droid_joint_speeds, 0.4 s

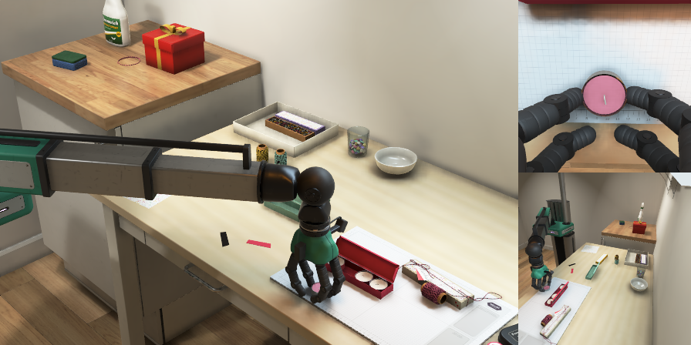R joints -36 191 191 0 -90 33, 747 506 783, 0 0 -100, 100 5 0, 32, tips 18 -24 146, 18 24 146, -18 16 144, -18 -16 144. Torso joints 700. Camera 1644 -443 1790, -65 58 -49, 68 73 -2

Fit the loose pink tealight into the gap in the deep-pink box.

[0.00, 0.000, 0.000, 0.00, 0.00, 0.00, 0.86, 0.000, 0.000, 0.000, 0.000, 0.000, 0.000, 0.000, 0.000, 0.000, 0.000, 0.000, 0.000, 0.011]
